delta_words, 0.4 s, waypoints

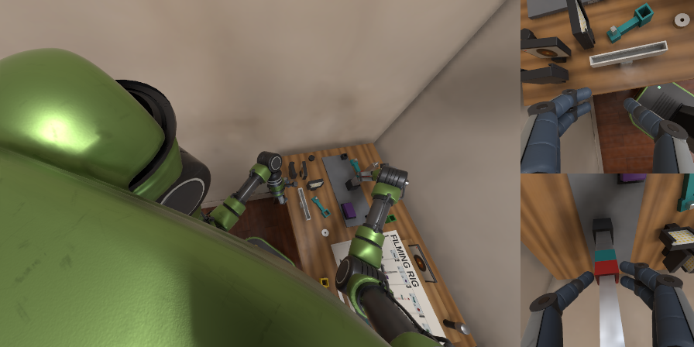R 482 785 372, -11 89 43, -98 -3 -19, 36, tips 0 -28 145, 12 26 146, -12 26 146. L 119 850 311, 40 91 11, -7 15 -99, 46, tips 0 32 145, 12 -30 146, -12 -30 146. Base. Camera 962, 0 90 43, 100 0 0

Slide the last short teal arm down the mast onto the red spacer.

R left 3 up 37 near 21 cw 3 tipleft 3 open 11t500495501i500506500m500506500 L right 0 tipaway 0 close 1t500500500i500500500m500500500 B500500500
